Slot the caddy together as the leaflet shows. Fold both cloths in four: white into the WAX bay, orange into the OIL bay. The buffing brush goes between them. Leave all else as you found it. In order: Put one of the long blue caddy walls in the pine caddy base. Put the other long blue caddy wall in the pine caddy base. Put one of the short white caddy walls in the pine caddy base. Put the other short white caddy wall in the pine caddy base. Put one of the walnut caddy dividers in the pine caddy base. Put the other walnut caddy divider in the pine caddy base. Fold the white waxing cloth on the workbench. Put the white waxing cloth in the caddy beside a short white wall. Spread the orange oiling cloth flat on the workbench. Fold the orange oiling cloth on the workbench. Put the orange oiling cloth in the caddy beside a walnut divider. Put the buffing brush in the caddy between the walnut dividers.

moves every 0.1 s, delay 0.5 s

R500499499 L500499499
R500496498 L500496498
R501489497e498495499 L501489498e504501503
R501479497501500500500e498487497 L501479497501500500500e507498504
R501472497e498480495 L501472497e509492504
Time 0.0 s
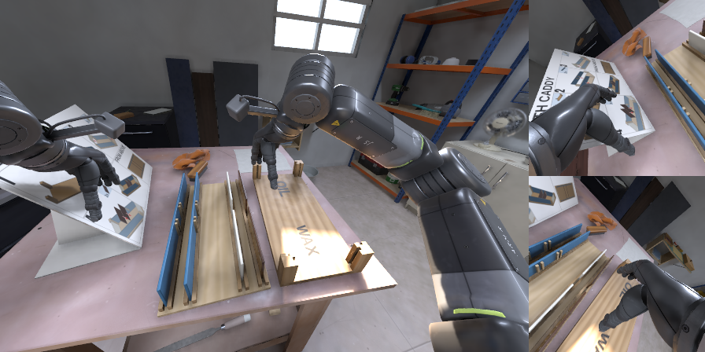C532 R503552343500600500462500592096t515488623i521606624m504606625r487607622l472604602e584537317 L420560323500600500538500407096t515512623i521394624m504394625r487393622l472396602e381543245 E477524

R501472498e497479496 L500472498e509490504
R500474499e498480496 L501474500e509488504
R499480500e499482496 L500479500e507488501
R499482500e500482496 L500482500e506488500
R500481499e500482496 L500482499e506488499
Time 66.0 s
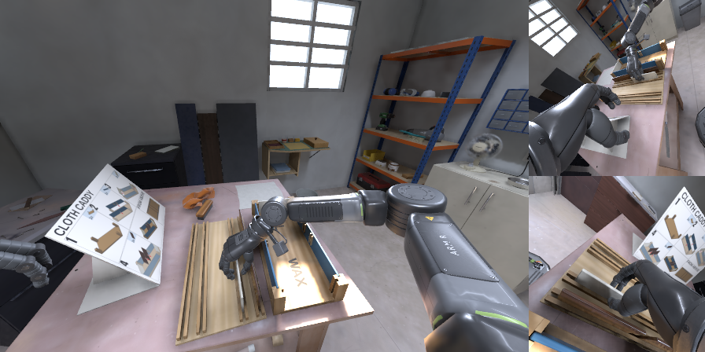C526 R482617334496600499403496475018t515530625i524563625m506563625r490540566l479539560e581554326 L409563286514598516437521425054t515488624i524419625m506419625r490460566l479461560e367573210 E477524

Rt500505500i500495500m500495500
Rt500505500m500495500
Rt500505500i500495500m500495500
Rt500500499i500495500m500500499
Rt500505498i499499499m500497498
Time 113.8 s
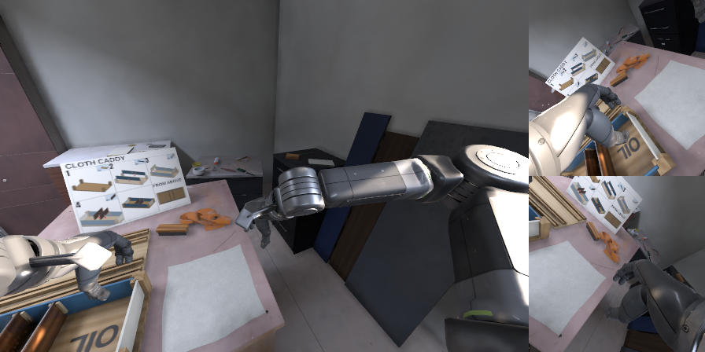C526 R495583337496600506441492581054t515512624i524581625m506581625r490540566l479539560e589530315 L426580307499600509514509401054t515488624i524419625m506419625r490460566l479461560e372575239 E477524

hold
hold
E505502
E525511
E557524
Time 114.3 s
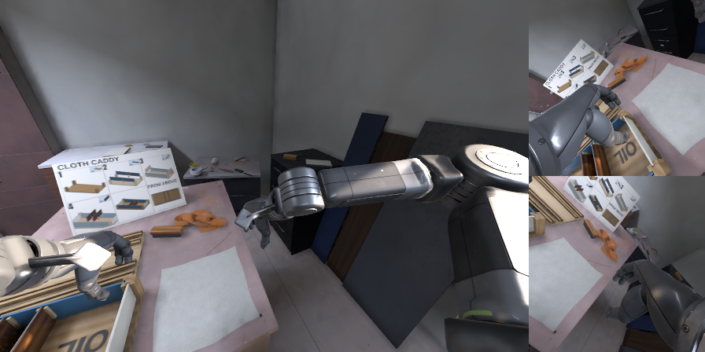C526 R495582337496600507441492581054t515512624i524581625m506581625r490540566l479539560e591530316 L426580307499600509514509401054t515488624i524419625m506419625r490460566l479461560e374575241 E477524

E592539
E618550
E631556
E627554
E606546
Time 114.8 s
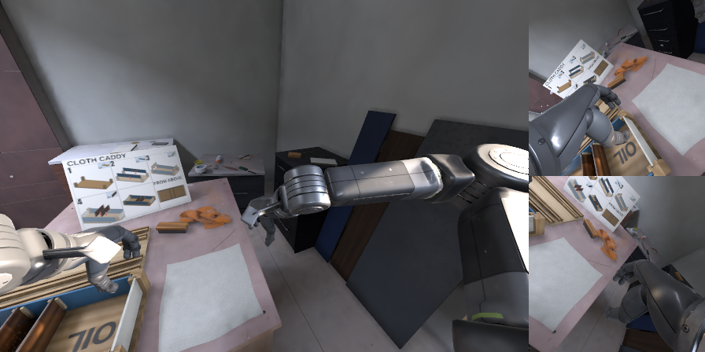C527 R501582337496600507446492584054t515512624i524581625m506581625r490540566l479539560e596529311 L430580311499600509509509401054t515488624i524419625m506419625r490460566l479461560e375575247 E480526

E572531
hold
hold
hold
hold
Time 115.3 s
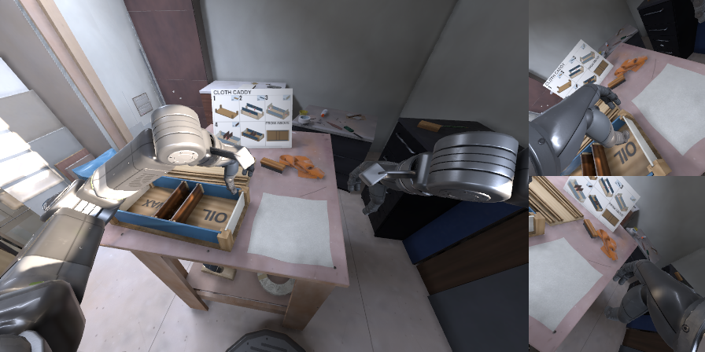C542 R564576319501600508503492600054t515512624i524581625m506581625r490540566l479539560e627524244 L490574338505600508451509413054t515488624i524419625m506419625r490460566l479461560e409569317 E515540

hold
hold
R498506502t500502500i500499500m500499500 L502507499t500498500i500501500
R496515505499500500500 L506516500499500501500
R493527508498499501500t501509499i500496500m500496499r500500499l500500499 L511528500498500502500t500489500i500505500m500504500r500500499l500500499
R491535512498499501500t500502500i500498500m500498500r499500500l500499500 L515537501498499502500t500498500i500502500m500502500r499500500l501500500
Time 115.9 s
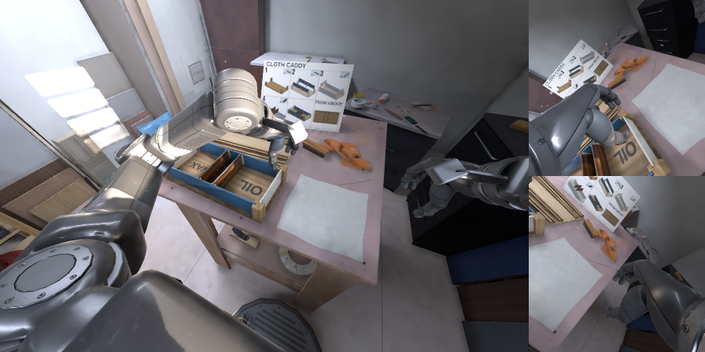C547 R579575307502600508521492597054t515512624i524581625m506581625r490540566l479539560e627522221 L511572339506600507436509424054t515488624i524419625m506419625r490460566l479461560e427567334 E526545

R490542514497499501500t500505500i500497500m500497500l500499500e496512529 L517545500498499502500t500496500i500503500m500502500
R489545515t501514498i499492499m500492499r500500498l500500498e494515532 L518547501498499502500t501486497i499509499m500508498r500500498l500500498
R489546514498500500500t500501500i500499500m500499500r501500500l500501500e494517531 L518548501498500502500t500499500i500501500m500501500r501500500l500499500
R489546514498499500500t500495501m500501501r500500501 L518547500498500502500t500505501i500499501m500500501r500500501l500500501
R492540511498499500500t499492501 L515543500498500501500i501497501l500500501
R494534507 L510536500
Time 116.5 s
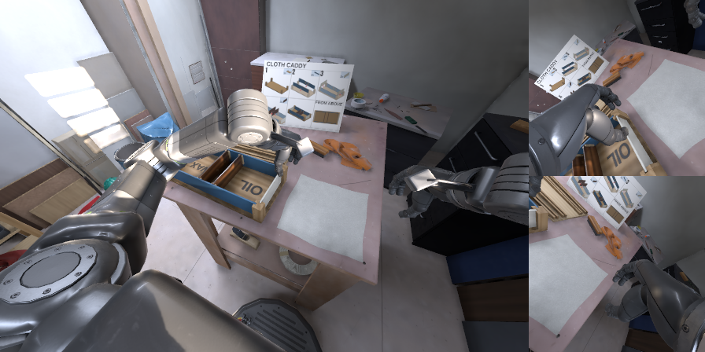C547 R577585310501600505521495598045t515518624i524578625m506578625r490540566l479539559e627525228 L515583340504600505436506423044t515481624i524422625m506422625r490460566l479461559e429573333 E526545

R497527502499500501500 L505529499
R498522500 L501523499500500500500
R499517499e499510504 L500518499
R499514499e499507504 L499514499
R500508500e499503503 L500508499e498501498
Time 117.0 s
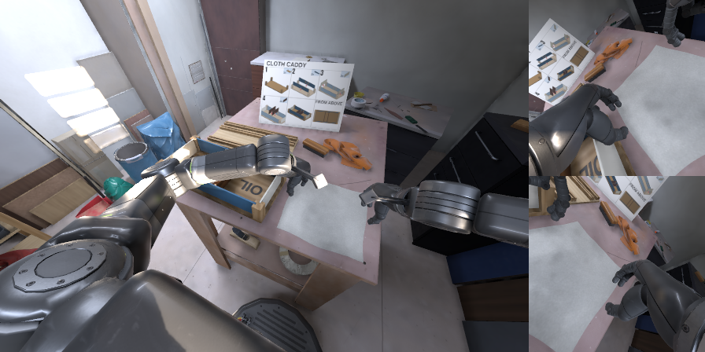C547 R572607317500600501519499598043t515518624i524576625m506577626r490540566l478539559e624534243 L524607340500600501437500423043t515482624i524424626m506424625r490460566l479461560e434584330 E526545

L499504499
hold
hold
Lm501500500
Rt500505500i500496500m500495500 Lt500493500i500506500m500505500
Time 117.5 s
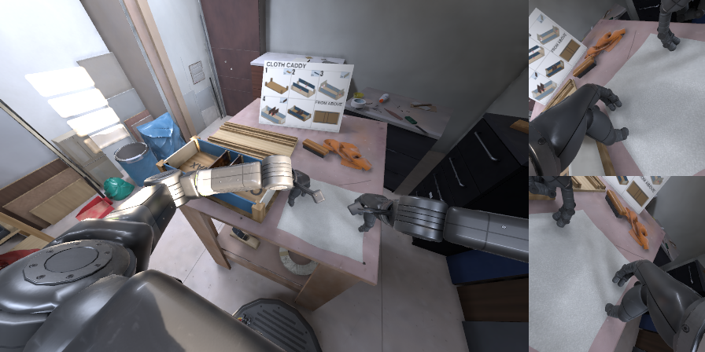C547 R571619318500600500519500598044t515518624i524577625m506577626r490540566l478539559e623541247 L525619340500600500436500423044t515483625i524424626m506424625r490460566l478461560e433590327 E526545

R500501498 Lm500505500
Rt500505500i500496500m500495500 L499502500i499506500m500505500
R500502499t500504500i500496500m500495500 Lt500495500i499507500m500505500
Rt500504500i500496500m500495500 Lt500495500i499507500m500505500
Rt500504500i500496500m500495500 Lt500495500i500508499m500505500
Rt501505500i500496500m500495500 Lt500494500i500508499m500505500
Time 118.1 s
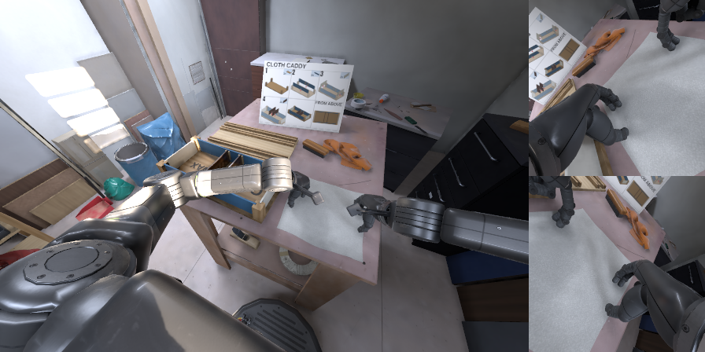C547 R571620319500600500519500598044t515517624i524576625m506576625r490540566l478539559e623542247 L525620340500600500437500423044t515483625i524424626m506424625r490460566l478461560e433590327 E526545

Rt501505500i500496500m500495500 L499503499t500494499i500507499m500505500
Rt501505500i500496500m500495500 Lt500494500i500505500m500505500
Rt501506500i500496500m500495500 L500502500t500495500i500505500m500505500
R501501500t500506500i500496500m500495500 Lt500495500i500505500m500505500
Rt500506500i500496500m500495500 Lt500493500i500505500m500505500
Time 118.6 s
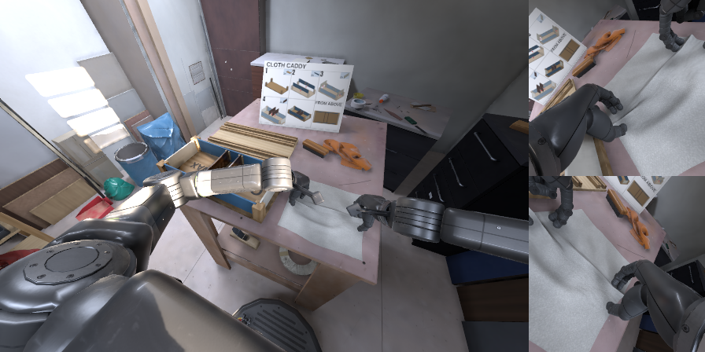C547 R571620319499600500519500598033t514521624i524569625m507569625r490540566l478539559e623542247 L526620340501600500436501423027t515475625i524432626m506433625r490460566l478461560e432590327 E526545

R501502500t500507500i500496500m500495500 Lt500493500i500505500m500505500
Rt500507499i500496500m500495500 Lt500493499i500506500m500505500
Rt500507499i500495500m500495500 Lt500492499i499506499m500506499
Rt500507500i500495500m499495500 Lt500497499i499506498m500506499
Ri500495500m499494500 Lt501493498i499503499m500503499
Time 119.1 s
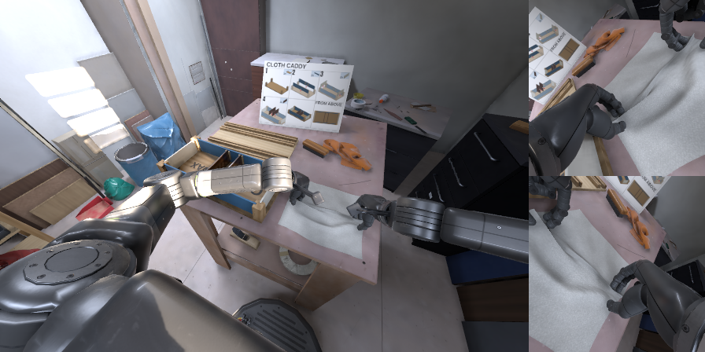C547 R571620319499600499519501598020t515526625i524563625m507560625r490540566l478539559e623541248 L525620340500600500436500423012t515469625i524443625m506441625r490460566l478461560e433590327 E526545

Rt500501500i500495500m500494500 Lt501485496i499505499m499506497r500500498l501500498
Ri500494500m500494499 Lt502479493i498507498m499508496r500500497
Ri500494499 Lt502480493i497509497m499508496l501500497
Rt500505499i499498499m500498499 Lt502480492i497509496r500500497
Rt501512497i498497499m499495498r500500499l500500499 Lr500500497l501500497
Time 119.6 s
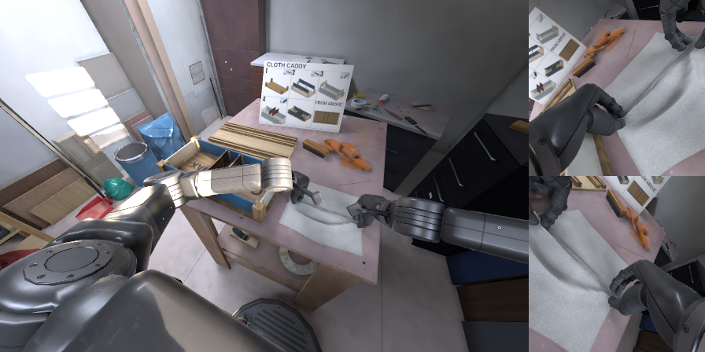C547 R571620319500600500519500598008t515532625i524557625m507554625r490540566l478539559e623541247 L526620340500600500436500423002t515465626i524450625m506446626r490460566l478461560e433590327 E526545

Rt501519494i498494497m499492495r500500497l501500497 Lr500500497
Rt502522492i498492496m499490494 Lr500500497l500500498
Rr500500497l501501497 Lr500499497l500500498
Rt501520493m497491495r500500497 Ll500499498
Rl500500498 Lr500499498l500499498
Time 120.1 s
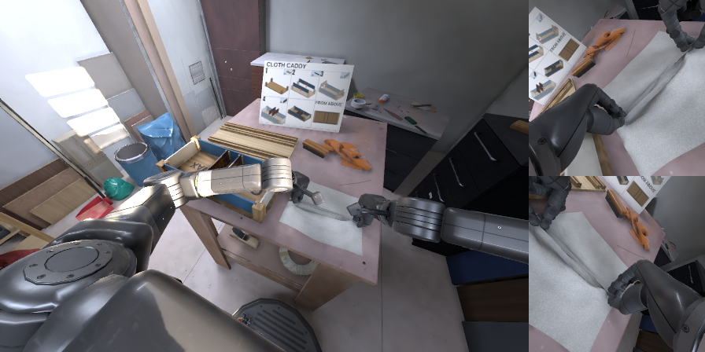C547 R571620319500600500519500598002t515532625i524550626m507549626r490540566l478539559e623541247 L526620340500600500436500423000t515462625i524451625m506450625r490460563l479461557e433590327 E526545

Rr500500497l500500498 Lr500499498
Rl500500498 Ll500499499
Rr500501497l500501498 Lr500499499l500499499
Rl500501498 Ll500499499
R500501498r500501498l500501498 L499501500r499499499
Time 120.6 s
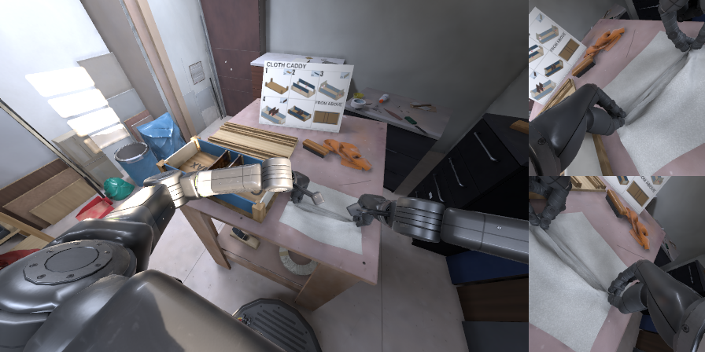C547 R571620319499600500519500598000t517535625i524550625m508549626r490540563l479540556e623542247 L526620340500600500436500423000t515462625i524452625m505450625r490460559l479461553e433590327 E526545

R500493497r500501498 L498493499r499499499
R499482495 L497482498500499500500
R498468492500501499500r500501499 L495467495m500507497
R495459488r500502499 L493459489
R492456482e502472486 L491456483
R490460476i497491497 L489460478500500501500
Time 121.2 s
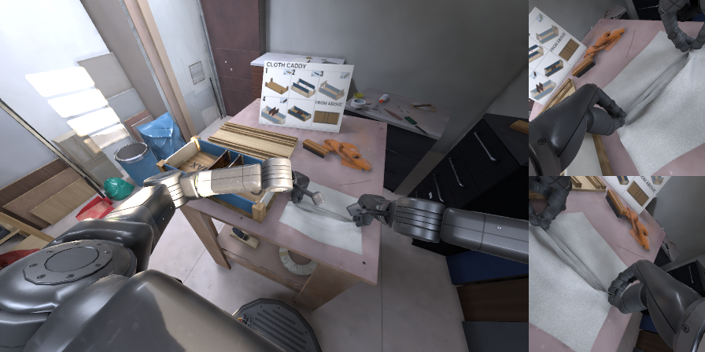C547 R571620319499600500519500598000t516535625i524550625m507549625r490541558l478541552e623542247 L526620340500600500436500423000t515462625i524452625m505450625r490458556l478458551e433590327 E526545

R488464472 L487463473
R487468470 L485467470e504479510
R488474473 L487474473e501474510
R491481480 L490481481e498472509
R501499500m498491496 L500499501e494482505
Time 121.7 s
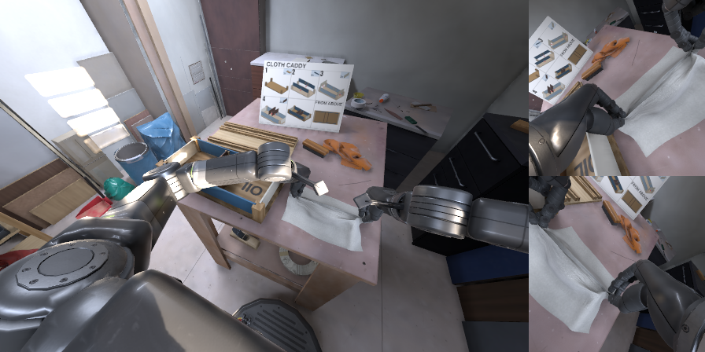C547 R569605314500600500520500598000t517536624i524551625m507549626r490543556l478542551e624533242 L523605336500600500437500422000t515462625i524452625m506450625r490457556l478458551e434584330 E526545

R510517520 L509516521e492496500
R516525533 L514525534
R518525537 L516525537
R517526535e497513515 L515526535
R516528531 L514528532e503516495
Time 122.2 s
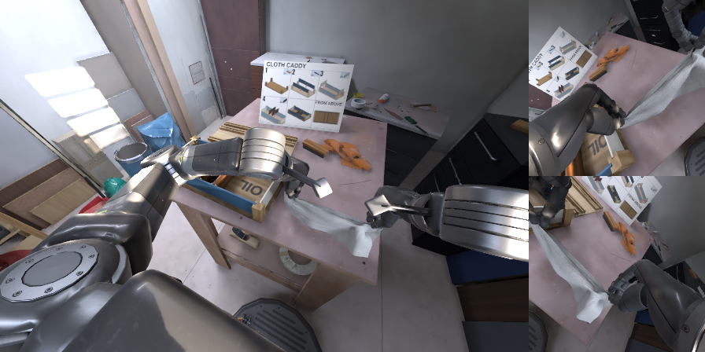C547 R563590302500600500520500598000t517538624i524551626m507548625r490543556l478542551e624524236 L517590324500600501437500422000t515462625i524452625m506450625r490457556l478458551e436574335 E526545

R515529529 L512530530
R515529529 L512530530
R514528528 L512527529
R514523526 L511523527
R512518523 L510518524
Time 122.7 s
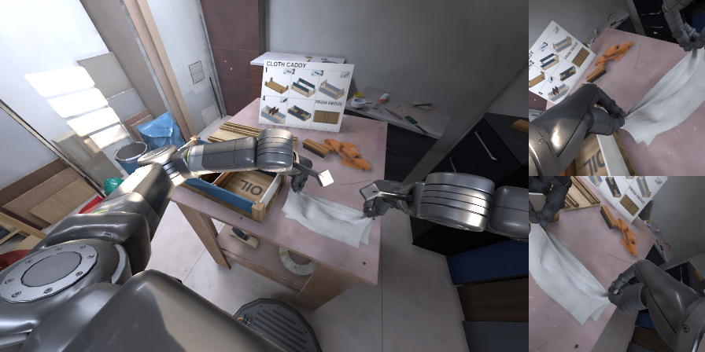C547 R570601315500600499520501598000t517539624i524551626m504545624r490543556l478542551e623530242 L524600337499600500437499422000t515462625i524452625m506450625r490457556l478458551e434575333 E526545

R510513518 L508514519
R506508510 L504508511
hold
hold
hold
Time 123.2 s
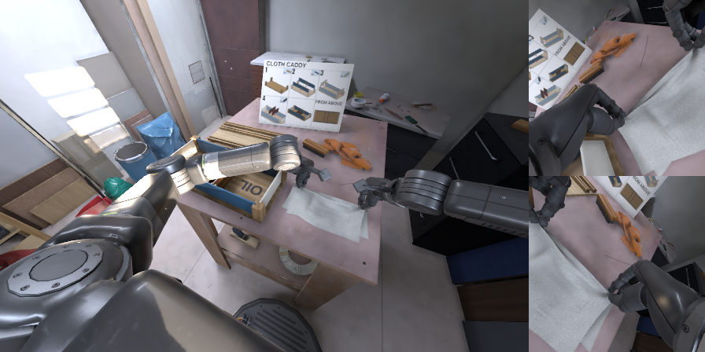C547 R576614330500600499520501598000t517539624i524551626m504545624r490543556l478542551e621538250 L530614352499600499437499422000t515462625i524452625m506450625r490457556l478458551e437581331 E526545

Rt500514495i498493497m502496497r499500501 Lt502482494i497506498m500505497r500500501l500500501
Rt499505498i500501499m502505499r499499502l501498502 Lt501493497i500495501m500497499r500500503l501501503
Rt498494500i500510500m501516501r500498505l500499504 Lt500505499i499493500m500488500r501502508l501502507
Rt497490501i500514501m500517501r500498508l500499505 Lt500510500i500485500m500487501r500501506l501502505
Rt497488501i500511500m501515501l500499504 Lt500511500i500485499m500489501r500501503
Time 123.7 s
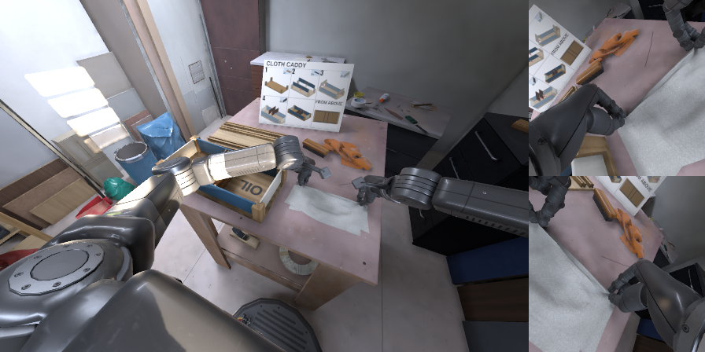C547 R579618335500600499520501598000t517539624i524551626m504545625r490543556l478542551e620541252 L533618357500600500437500422000t515462625i524452625m506450625r490457556l478458551e439583331 E526545

Rt499494500i500505499m501506500r500499505l500500502 Li500490500m500495501r500500502l500500502
Rt500498500i500500499r500500502l501500502 Lt500502500i500497500r500500502
Rr500500501 Lr500500502l500500502
R499497500 L500495499t500505501i500495500m500495500
R499492499l500500501 L500486499t500511500i500489500m500489500r500501501
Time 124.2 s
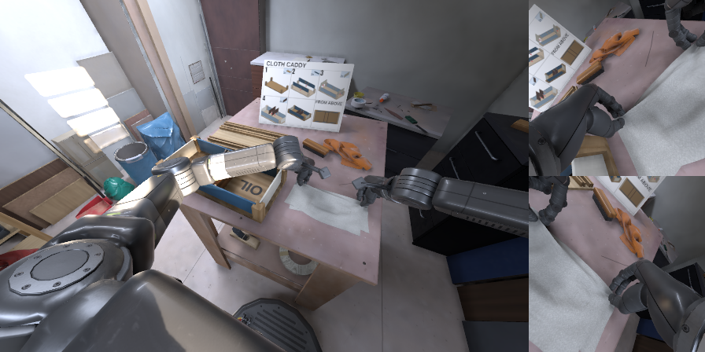C547 R579618335500600499520500598009t516535624i524560626m506559625r490541561l478540555e620541252 L533618357500600500437500422007t515465624i523445625m506440625r490459563l479460557e439583331 E526545

R499486499e500490498 L501476498500497500500t500514500i500486500m500486500
R500481499e501487496 L502470496500492500500
R502477497e502486494 L505474492500485500500i500495500
R507475493l501499501e504487488 L508487488500477500500
R513477488e508489482 L511497486500471500500t500501500
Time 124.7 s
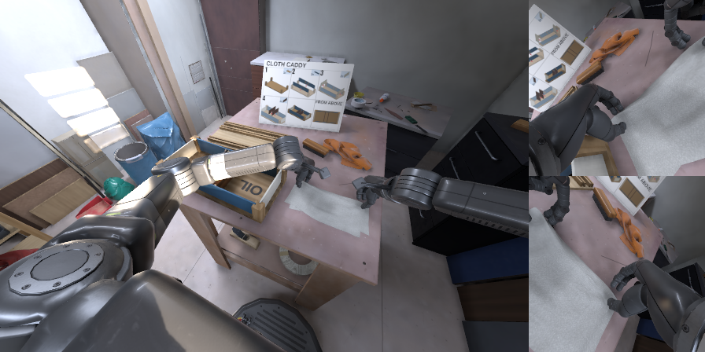C547 R579618335500600499520501598021t515529624i524564625m507565625r490541566l479540558e620541252 L533618357499600500437500422023t515472624i524434625m506434626r490459565l478461559e439583331 E526545

R520484482e511492476 L511502485500469500500
R524487478 L510500486501469501500
R526489476 L510501486501470501500
R525490476 L510502485500470500500e538492497
R525489478 L511502485500470500500e532464507
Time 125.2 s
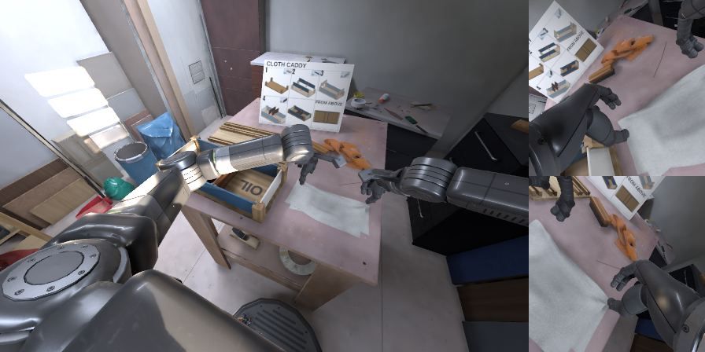C547 R580609334500600500520500598021t515529624i524564625m507565625r490541566l478539559e621535249 L535607355500600500454500411051t515486624i524420625m506420626r490460566l478461559e446580333 E526545

R525489478500501500500 L510500487500470500500e532443511
R525489477 L508500488500470500500e533443506
R525490476 L508500487500469500500e535453498
R524489477 L508500486500469500500e535464492
R524489477 L509500486500469500500e534471488
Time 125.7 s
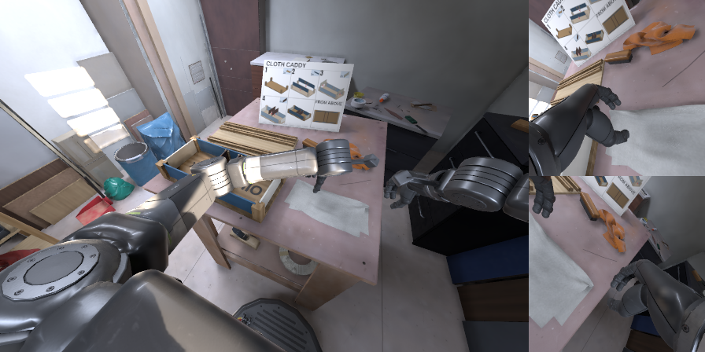C547 R592602324500600500520500598021t515529624i524564625m507565625r490540566l479539560e627533234 L540609348500600500506500400051t515487624i524420625m506420626r490460566l478461559e465582331 E526545

R525489478 L509501486500469500500e533478485
R525489478 L509503487500470500500e532485483
R524489478 L508506487500471499500e528493484
R522490479 L506512490500478499500e521502487
R518492482 L503518494499488500500e513509491
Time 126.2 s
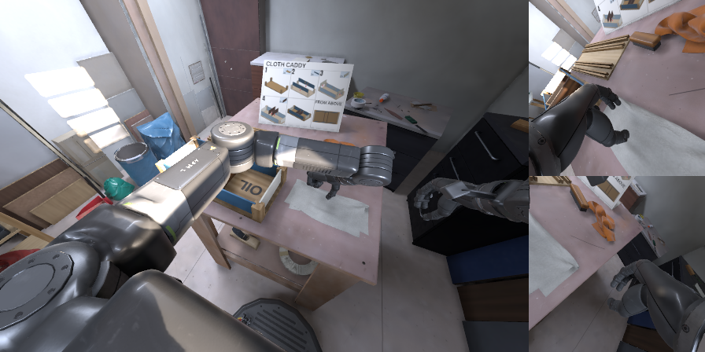C547 R605598312500600500521500598021t515529624i524564625m507565625r490540566l479539560e630534217 L545609341499600500556501417051t515487624i524420625m506420626r490460566l478461559e482557333 E526545

R515492486 L500520498499495500500
R510494490 L498519499
R506496494500501499500 L498513499
hold
Lm500499500
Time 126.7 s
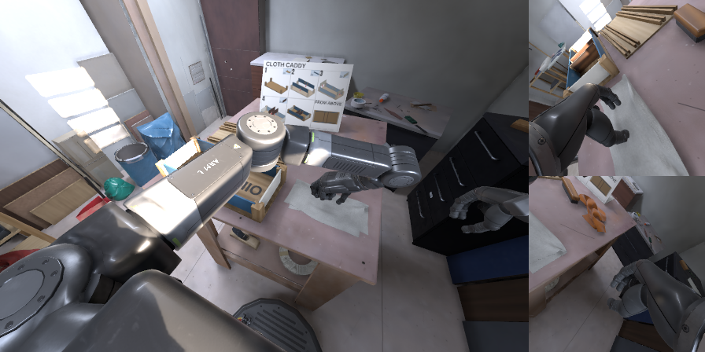C547 R618593302500600500521500598021t515529624i524564625m507565625r490540566l479539560e631537201 L550613335500600501589501454051t515487624i524420625m506420626r490460566l478461559e496551326 E526545

hold
hold
hold
hold
R498499500
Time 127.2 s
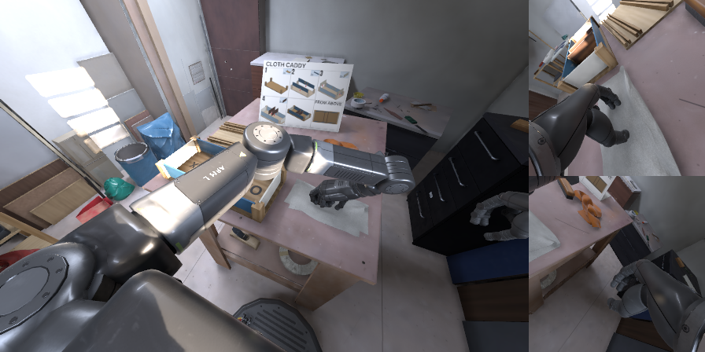C547 R623591297501600500521500598021t515529624i524564625m507565625r490540566l479539560e630539196 L550620335499600500591501458051t515487624i524420625m506420625r490460566l478461559e498555324 E526545

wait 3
L499503500500500500500t500495500i500505500m500505500
hold
L499502499i500505500
Lt501495500i500505500m500505500
Li500505500
Lt500496500i500505500m500505500
Lt500495500i500505500m500505500
Li500505500m500505500
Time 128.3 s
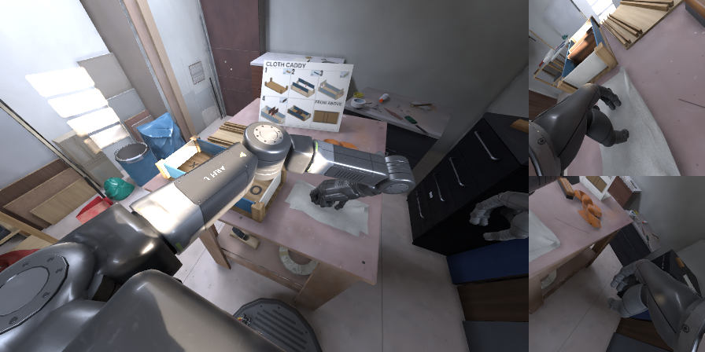C547 R623591297501600500521500598021t515529624i524564625m507565625r490540566l479539560e630539196 L550620335499600500591501458047t514485624i524423625m506423625r490460566l478461559e498555324 E526545

L498503500t500495500i500505500m500505500
Lt500495500i500505500m500505500
Lt501494500i500505500m500505500
L499502499t501494500i500505500m500505500
Lt501493500i500505500m500505500
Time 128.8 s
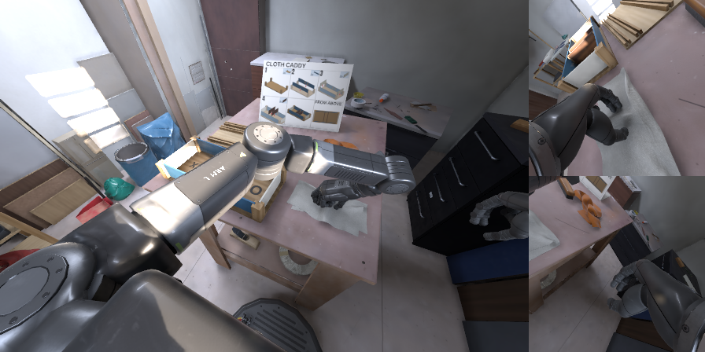C547 R623591297501600500521500598021t515529624i524564625m507565625r490540566l479539560e630539196 L550619335500600500591501458038t515482624i524429625m507429625r490460566l478461559e498555324 E526545

Lt501493500i500505500m500505500
L498503500t500493500i500506500m500505500
Lt500493500i500506500m500505500
L498502500t500492499i500506500m500505500
Lt501492499i500506500m500505500
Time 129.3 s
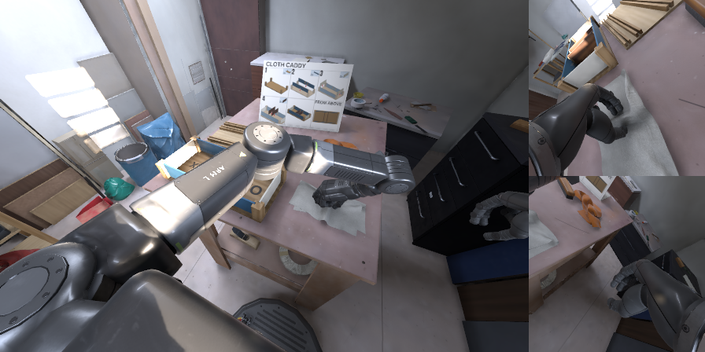C547 R623591297501600500521500598021t515529624i524564625m507565625r490540566l479539560e630539196 L550619335500600500591500458026t514478625i524436625m507437625r490460566l478461559e498555324 E526545

Lt501492500i499506500m500506500
L499503500t501498499i499507499m500506499
Lt501494499i499504499m499503499
L499503499t501486496i498508497m499507497r500500499l501500499
Lt502479494i497509496m499509495r500500497l501500497
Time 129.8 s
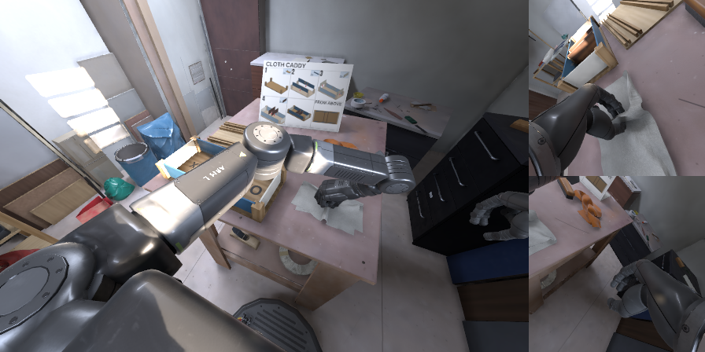C547 R623591297501600500521500598021t515529624i524564625m507565625r490540566l479539560e630539196 L550619335500600500591500458011t514470625i524444626m507444625r490460566l478461559e498555324 E526545

Lt503476492i498509496m499511494
Lm499508496r500500497l501500497
Lr500500497
Ll500500498
Lt502478493r500500497l500500498
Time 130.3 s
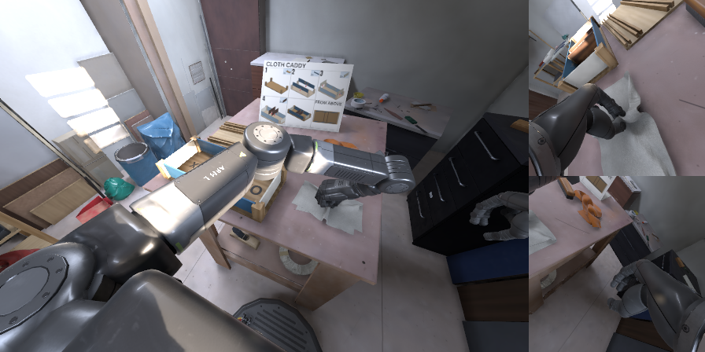C547 R623591297501600500521500598021t515529624i524564625m507565625r490540566l479539560e630539196 L550619335500600500591501458006t514470625i523451625m506447626r490460566l478461559e498555324 E526545

L499502500l500500498
Lr500499497l500499498
Lm499508496l500499498
L498501500
L498493500r500499499l500499499
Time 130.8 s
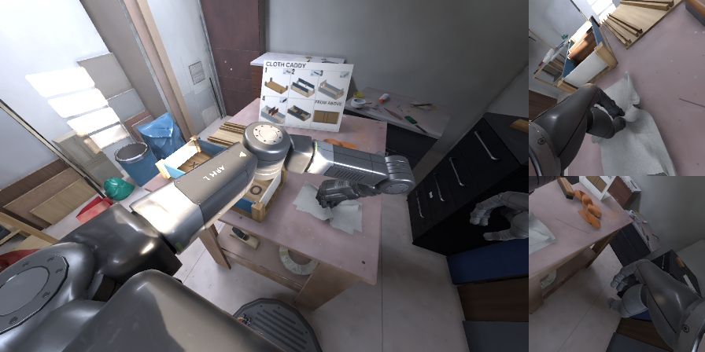C547 R623591297501600500521500598021t515529624i524564625m507565625r490540566l479539560e630539196 L550619335500600500591500458000t515467625i524453624m506450625r490460561l479461555e498555324 E526545

L497481501
L496465502i497507497r499499499l500499499e496475503
L493453502r499499499e495460503
R498498499 L491447503m499508496e493451501
L487447504r500498499e489452501
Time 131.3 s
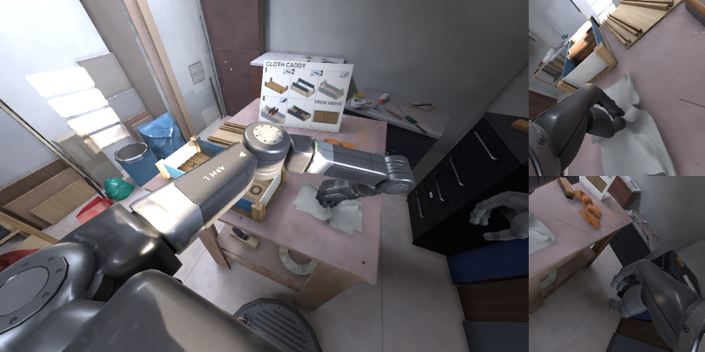C547 R623591297501600500521500598021t515529624i524564625m507565625r490540566l479539560e630539196 L550619335500600500591500458000t515467625i524453624m506450625r490459557l478460552e498555324 E526545

L477450508500501500500e479452503
L465456511500502500500t502477493r500499500e468449504
L455461514500503500500e461447502
L450465515499503500500t502477492e456446497
L447472516499502500500i497508497m499509496e454457496
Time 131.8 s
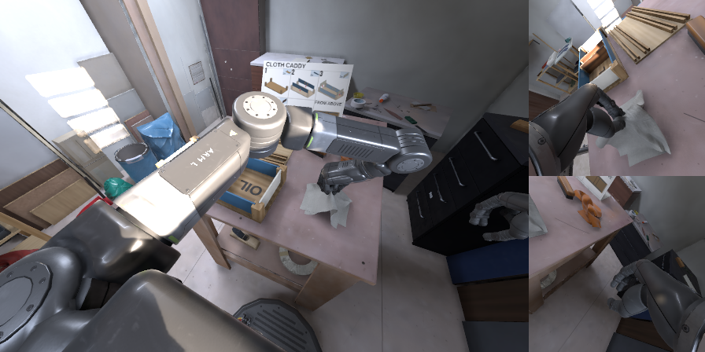C547 R623591297501600500521500598021t515529624i524564625m507565625r490540566l479539560e630539196 L547600336500600500591500458000t515467625i524453625m506451625r490458556l478458551e495541326 E526545

L446476517500502500500e452466496
L444484518e450474496
L442491519t502477492e449485499
L441497519e447495501
L441500519e447501501
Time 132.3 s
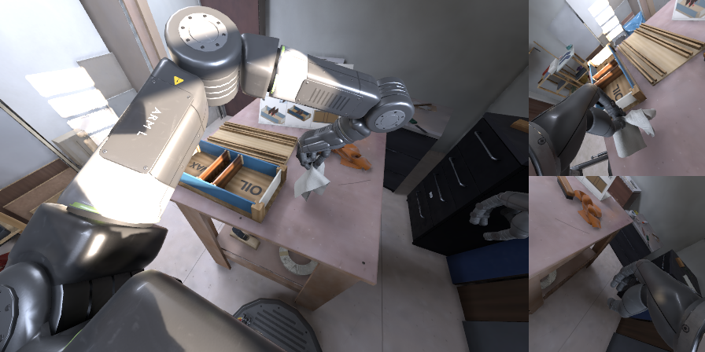C547 R623591297501600500521500598021t515529624i524564625m507565625r490540566l479539560e630539196 L528580342500600500589500454000t515466625i524453625m506451625r490457556l478458551e478515327 E526545

L440501519e446504498
L441501519
L443504519
L446507519
L451514520
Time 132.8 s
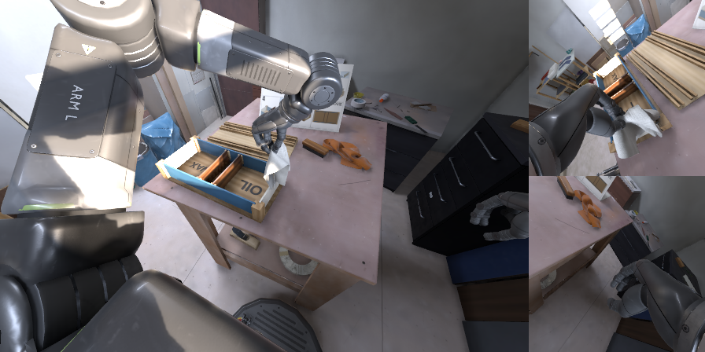C547 R623591297501600500521500598021t515529624i524564625m507565625r490540566l479539560e631539196 L500574352500600500588500453000t515466625i524452625m507451626r490457556l478458551e452503326 E526545

L456519520
L461524519
L464526518e472528499
L465526518500500500500e473532499
L465525517e474534498
